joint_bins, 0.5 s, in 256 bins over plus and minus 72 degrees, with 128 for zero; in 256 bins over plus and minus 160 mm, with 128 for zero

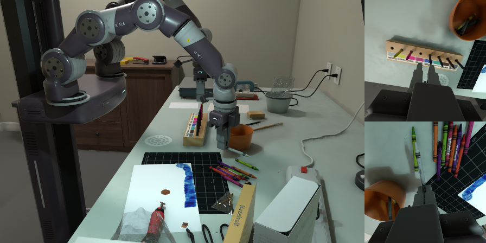R joints 0 47 18 71 8 44 27, 550 -167 55, 0 10 -100, -54 -84 -8, 7. L joints -18 25 18 91 0 45 18, 460 61 144, 0 0 -100, 1 -100 0, 16. Torso joints 630. Base. Camera 539 -1031 442, -13 93 -34, 99 13 -1

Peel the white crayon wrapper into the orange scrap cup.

134 116 135 139 145 125 76 16 128 128 128 128 128 128 128 42 128 128 128 128
